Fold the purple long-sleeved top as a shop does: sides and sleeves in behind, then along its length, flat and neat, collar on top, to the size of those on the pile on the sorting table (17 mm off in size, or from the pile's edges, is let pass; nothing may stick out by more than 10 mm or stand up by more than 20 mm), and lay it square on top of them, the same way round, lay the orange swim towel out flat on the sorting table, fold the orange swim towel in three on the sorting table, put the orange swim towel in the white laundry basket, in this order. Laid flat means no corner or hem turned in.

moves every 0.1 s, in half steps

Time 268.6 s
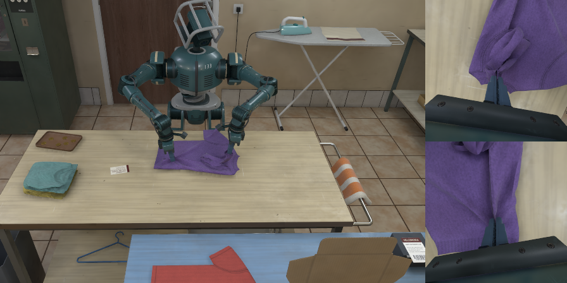C536 R460794602518598501513499401003e403725657 L528780602483599499496500600002e575725666

R509470481494500501500
R510470474493500499500
R511474471491500500500
R509478467489500500500
R510480465487500499500
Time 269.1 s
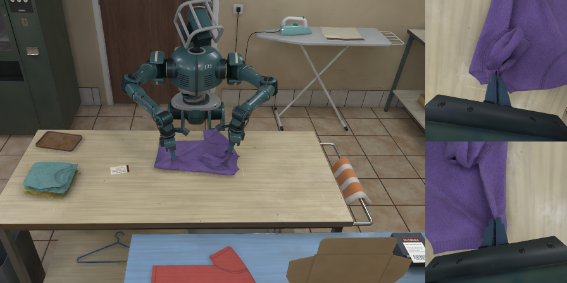C536 R462787594517598494513492401003e407723656 L528780602483599499496500600002e575725666

R511484460486500498500
R511488460484500498500e518494496
R509492461485500500500e519492498
R508494459485500500500
R509498456482500499500
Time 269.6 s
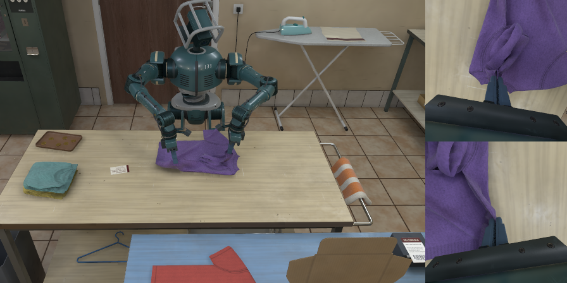C536 R464784585518597482513480403003e412722655 L528780602483599499496500600002e575725666

R509502456481500497500
R507506457481500497500
R506508460482502499500
R505508467485502500500
R503506477488500499500
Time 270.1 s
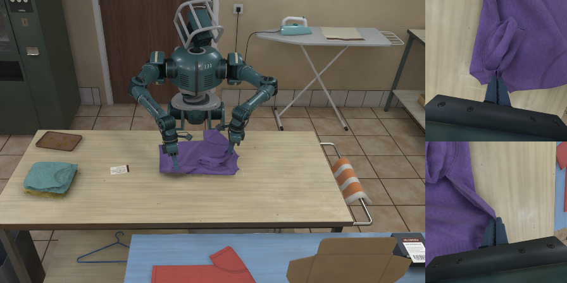C536 R466786574518593468512465407003e415725654 L528780602483599499496500600002e575725666

R501504487
hold
hold
hold
hold
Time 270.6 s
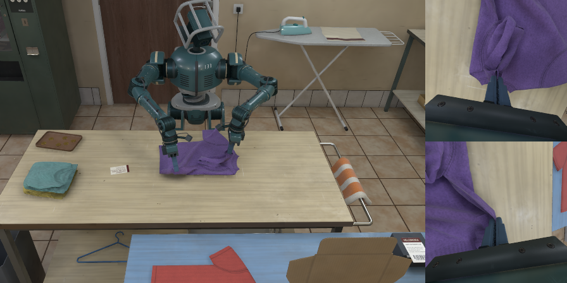C536 R466786573519592465512463408003e416726654 L528780602483599499496500600002e575725666

hold
hold
hold
R499498507503500501500
R497496517507500501500
